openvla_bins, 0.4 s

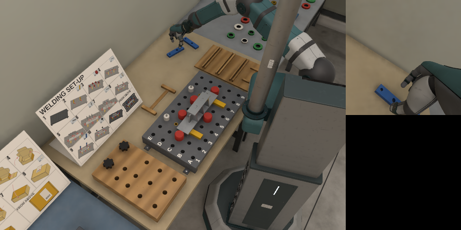R 17 -372 1705, -1 58 81, -64 -63 44, 25, tips 15 19 125, 15 75 125, 6 44 74. Base. Camera 2050, 0 -60 -80

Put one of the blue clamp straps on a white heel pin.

119 122 134 128 128 128 67 128 128 128 128 128 128 128 128 128 128 128 128
